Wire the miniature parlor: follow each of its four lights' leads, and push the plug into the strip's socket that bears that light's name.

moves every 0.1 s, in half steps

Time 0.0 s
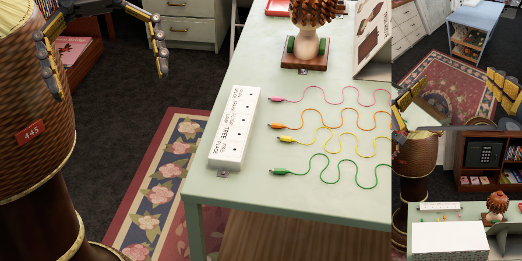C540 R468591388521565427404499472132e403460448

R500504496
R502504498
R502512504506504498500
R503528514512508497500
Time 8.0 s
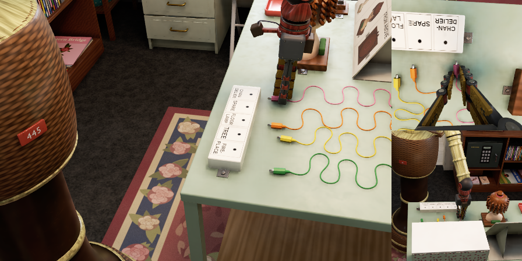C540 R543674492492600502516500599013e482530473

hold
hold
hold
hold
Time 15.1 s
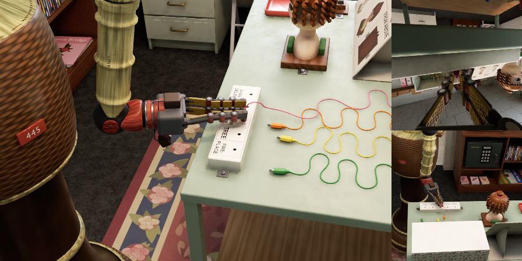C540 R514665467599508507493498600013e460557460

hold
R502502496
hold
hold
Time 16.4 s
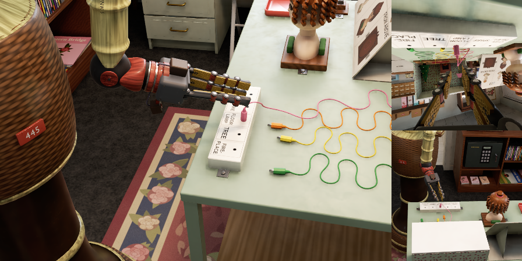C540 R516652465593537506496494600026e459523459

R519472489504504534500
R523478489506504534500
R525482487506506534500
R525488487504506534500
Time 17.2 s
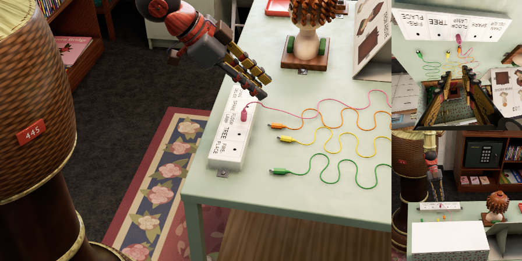C540 R525645461563577503509488599026e456493455

R529508487502508534500
R529514487500506534500
R529518483500504534500
R527522477502504534500
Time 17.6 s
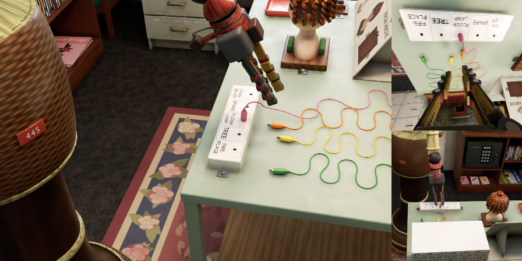C540 R532648459542591500517492598026e461492454

R525524487500500532500
R520528493502500530500
R517534483502504530500
R519532483503510528500
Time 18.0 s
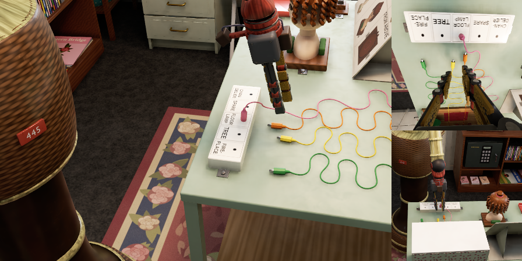C540 R536653458519598501520495598026e471498453

R515532487503512526500
R512532491503512524500
R510534493503512524500
R508530492503512520500
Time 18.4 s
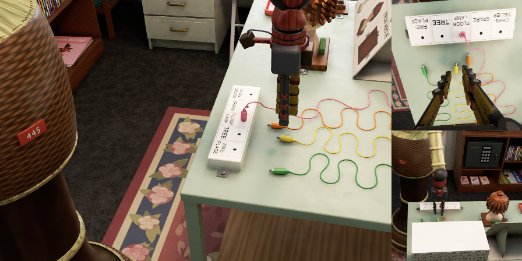C540 R539660456499600502529498596026e479509452

R506524492501510516500
R504514494
hold
hold
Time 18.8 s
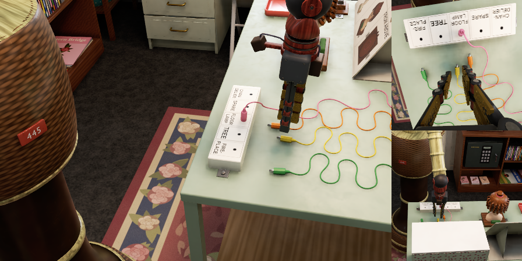C540 R540663455492600503534500594026e482514451

hold
R510512495
R518522493
R518532493
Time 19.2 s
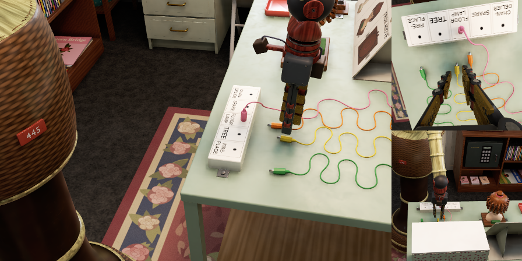C540 R541665455492600503534500594026e483517451

R514538495
R508538494500502500500
R504532496
R502524498
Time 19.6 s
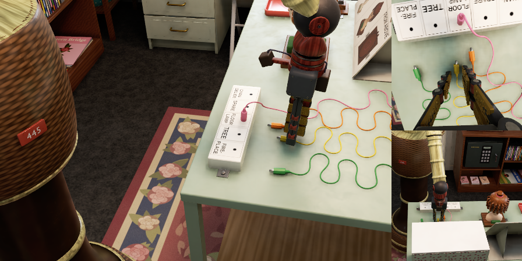C540 R543672454491600503534500594026e486524451

R500516498
R500510498
R502508498
hold
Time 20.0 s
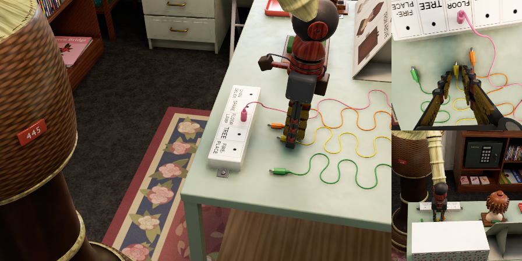C540 R543674454492600503534500594026e486525451

hold
R502506496500500500474
hold
hold
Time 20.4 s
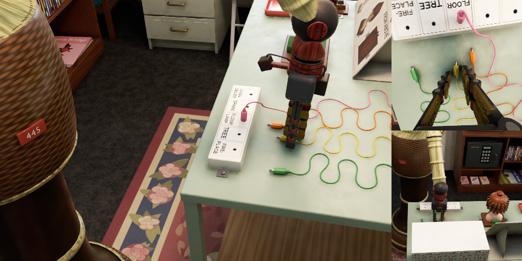C540 R543674454492600503534500594026e486525451

hold
hold
hold
hold
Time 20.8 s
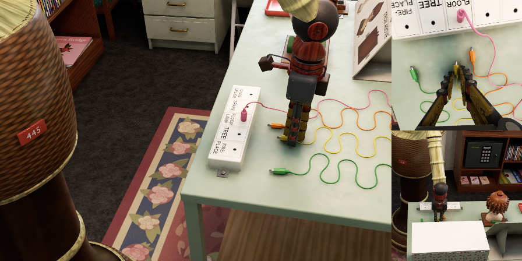C540 R544674454492600503534500594013e486526451

hold
hold
hold
R500502498
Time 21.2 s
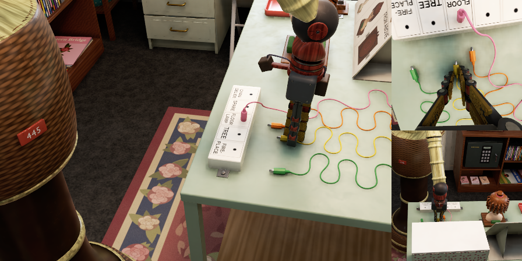C540 R544674454492600503534500594012e486526451

R498486500500496496500
R498468502501494488500
R498454506499490478500
R495452512497486474500
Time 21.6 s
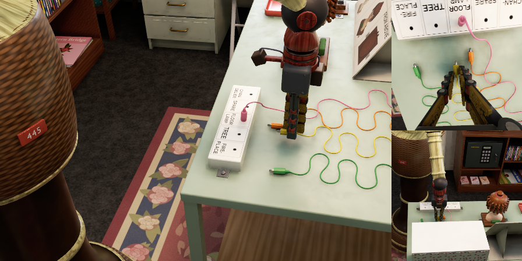C540 R543668455502600502530497595012e482516451

R493454516496486470500
R491456518498486470500
R489460519500488468500
R489462513500492466500
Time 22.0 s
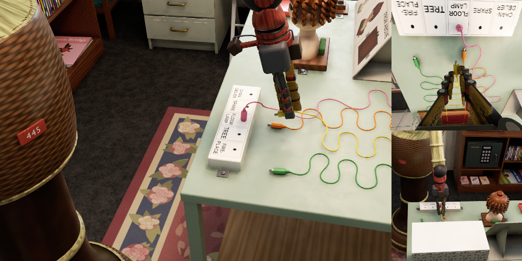C540 R541658460525597501519494598012e473502455

R483468519502494464500
R482470531504494464500
R481474527504490466500
R483478527502490466500
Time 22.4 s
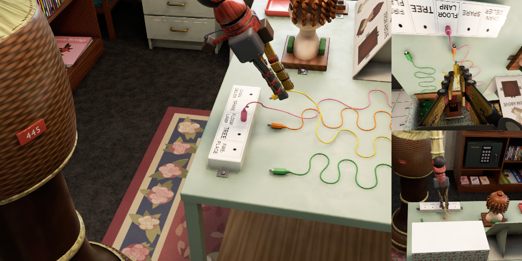C540 R537650467550586504512489599012e464496458

R482484531500490466500
R482488533496490466500
R480490535494492464500
R480494535494494464500
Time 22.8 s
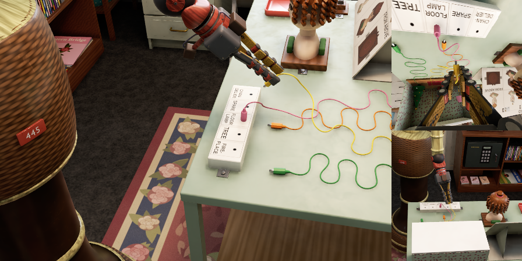C540 R532646475571571506502490599012e460498464

R478498533492496464500
R478502533492496464500
R478506533494498464500
R478510533496498462500
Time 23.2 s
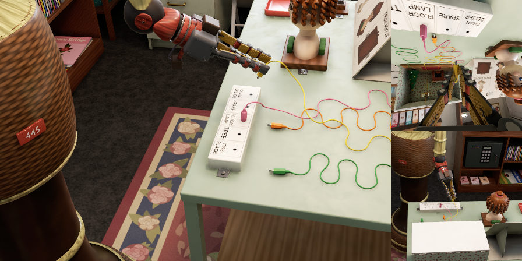C540 R527645483587549505497495600012e458509474

R478512531496498462500
R479514527498498464500
R483516521500496470500
R487516513501496476500
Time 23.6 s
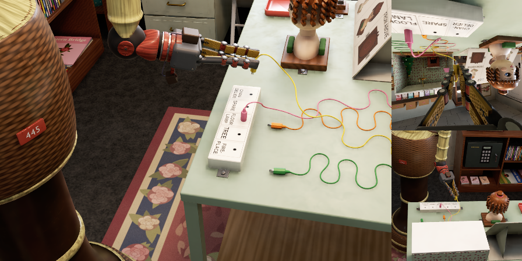C540 R522647490597526506495498600012e458526483

R494510506501498486500
Re477512521
hold
hold
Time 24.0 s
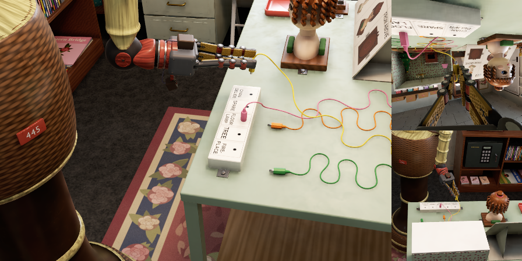C540 R521648491598519507494499600012e457531484

hold
R502518498500500496500
R500532498500500492500
R498546498503500490500
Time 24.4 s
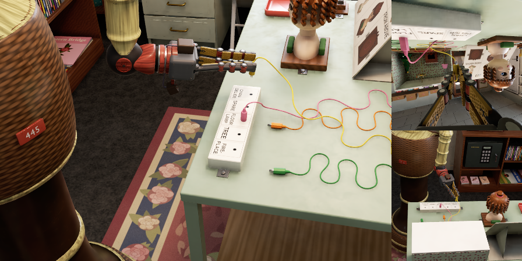C540 R521651491598516507494499600012e457537485

R498550498503500488500
R494546496501498490500
R494536496500498492500
R498526496
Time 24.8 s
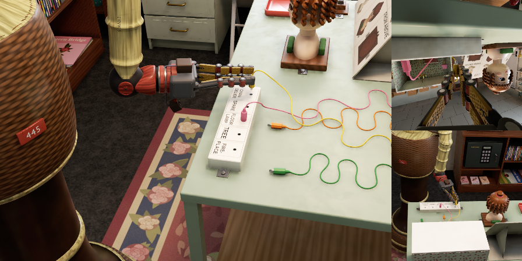C540 R520660491599508507493498600012e458551485

R500520498
R502512498
R502510496
R500510496
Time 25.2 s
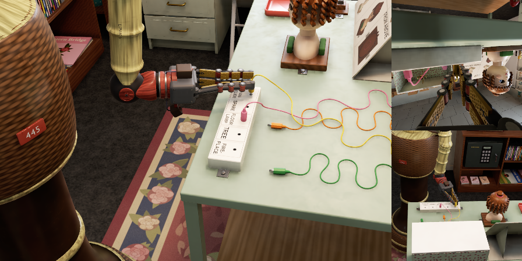C540 R520663491599508507493498600012e458554485

R500512498
R500514498
R500516498
hold
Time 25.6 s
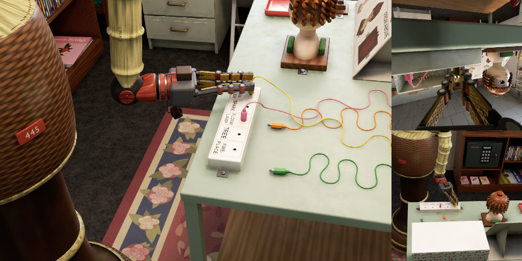C540 R520664491600507507493498600012e458556486

hold
hold
R500516496
R500520496
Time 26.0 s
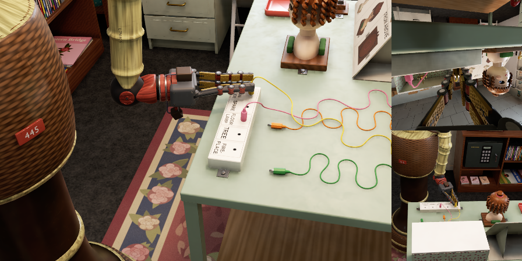C540 R520665491600507507493498600012e458557485

R500524496
R500520498
hold
R500520498500500506500
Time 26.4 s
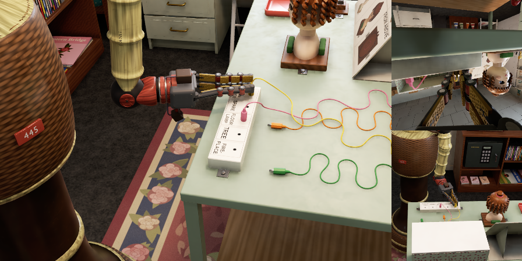C540 R520665491600505507493498600012e458559486

R500514498
R500508498
R500506498
R500504498
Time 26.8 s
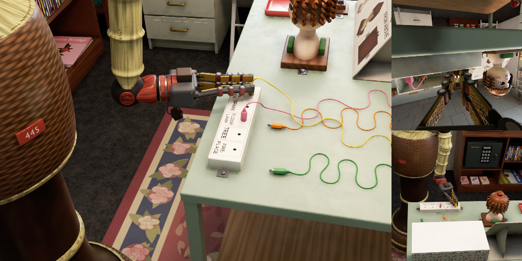C540 R520665491600507507493499600012e458557486

R500502498
hold
hold
R498504498500500500514
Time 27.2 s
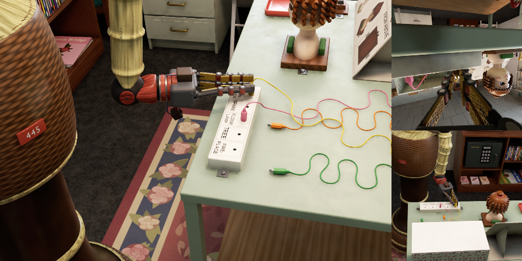C540 R520665491599508507493499600012e458557486

hold
hold
hold
R500502496
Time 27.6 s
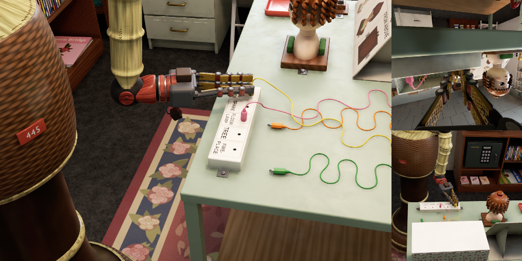C540 R520665491599508507493499600021e457557486

hold
R502502496
hold
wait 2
R502486498500500508500
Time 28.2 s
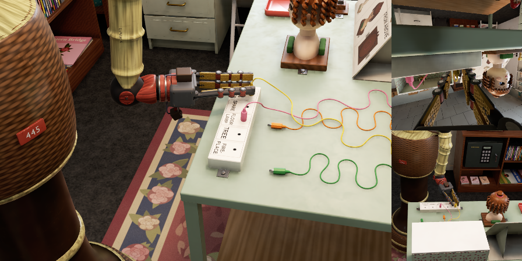C540 R520665491599508507493499600026e458557486

R502470496499500518500
R504458492499498526500
R505456488498498530500
R509456486500498532500
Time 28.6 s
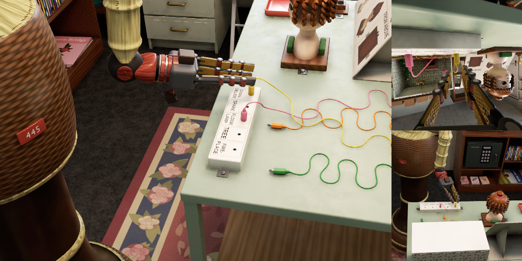C540 R520657490597525508493499600026e458536483

R511460483500498534500
R513466481500498534500
R515472479502498534500
R515478477504500536500
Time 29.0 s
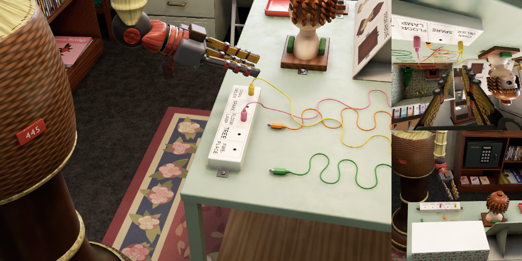C540 R523649487587548509492496600026e458512475

R517482477504500536500
R519488475504500534500
R519492473504502534500
R521496473502504534500
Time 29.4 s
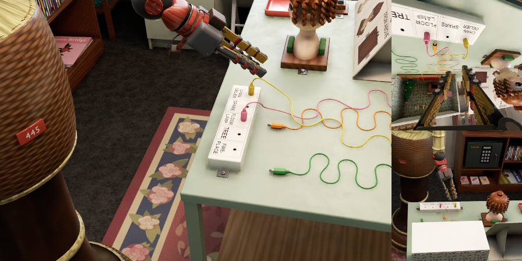C540 R526645482572569510494491599026e457497467

R521500473502506534500
R521506473502508534500
R521510473500508534500
R522514471498508534500
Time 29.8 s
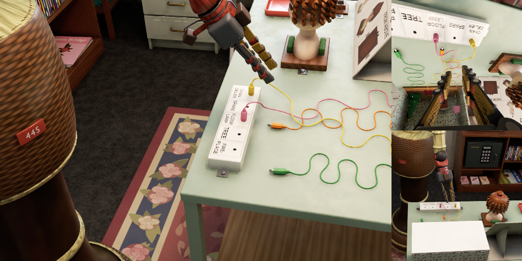C540 R531646476553585508501490600026e459492463

R522518469496506532500
R522520467498506532500
R519522477498504532500
R515526481500502530500
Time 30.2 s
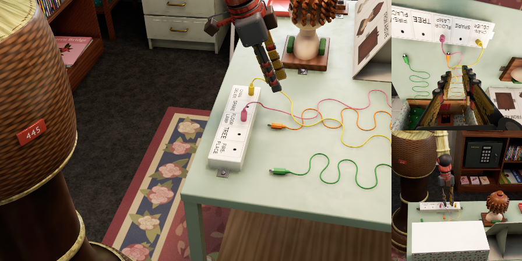C540 R535649473531595503507494600026e465494462

R514534471498506530500
R517532477501510528500
R513532481501512528500
R511534485501512526500
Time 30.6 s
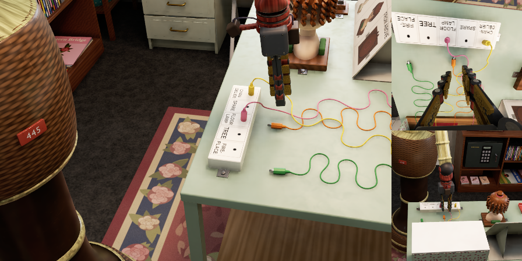C540 R538656468509600502515496599026e475503459

R511534489501510526500
R508532492499508522500
R508526494499506516500
R504516496500504508500
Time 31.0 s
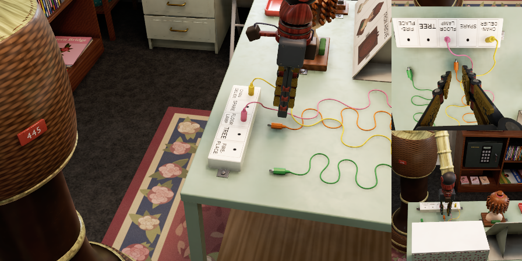C540 R540663467492600502521500598026e482514458

hold
hold
hold
R502502498
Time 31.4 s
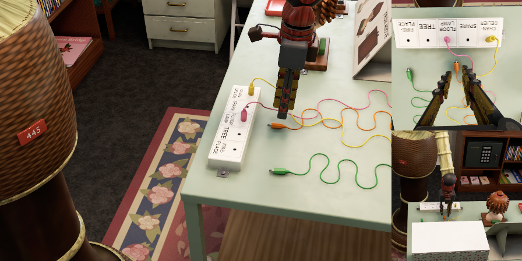C540 R540663467491600502522500598026e482515458

hold
R502502498
hold
R502502498
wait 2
R500512498500500500494
R500524496
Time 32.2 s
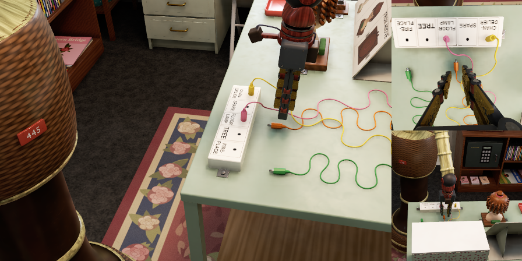C540 R540664467491600501522500598026e483515459

R500534496500502500500
R502538496
R502536498
R500530498
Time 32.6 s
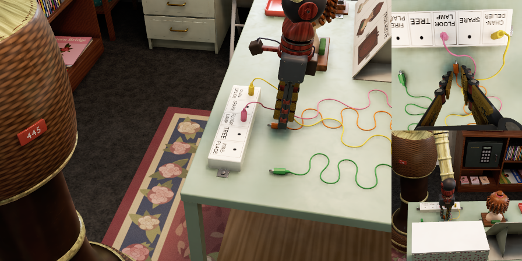C540 R540672467491600501523501597020e484521459

R500520498
R500514498
R502510496
R502508496
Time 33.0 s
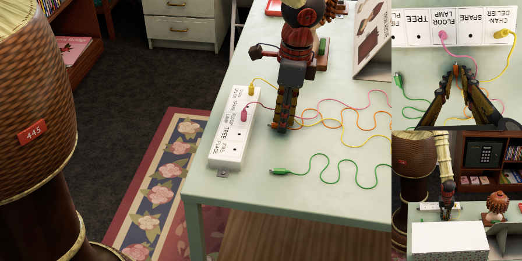C540 R540674467492600502523500597020e485524459

hold
hold
R500506498500500500480
hold
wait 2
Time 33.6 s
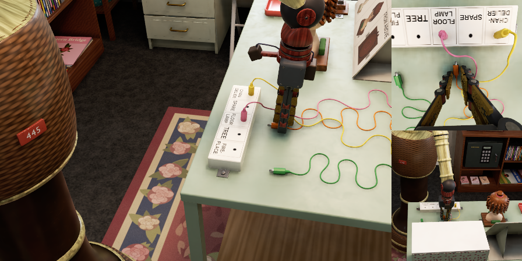C540 R540674467492600502523500597019e485524459

hold
R500504496
hold
hold
